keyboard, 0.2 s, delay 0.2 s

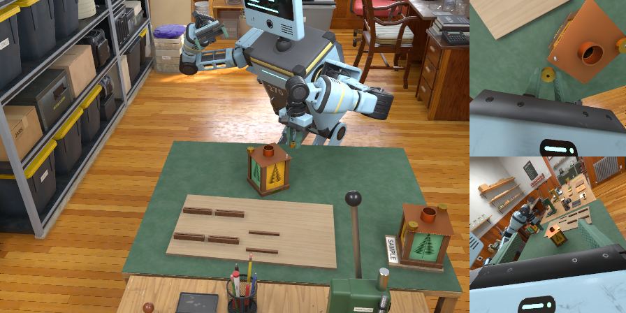R -103 613 1825, 21 7 -98, -92 35 -17, 110. L 193 837 1371, 0 100 -1, -72 0 69, 24. Base. Camera 1028, -1 54 84, 100 2 0

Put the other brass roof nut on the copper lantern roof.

L> f4 x24
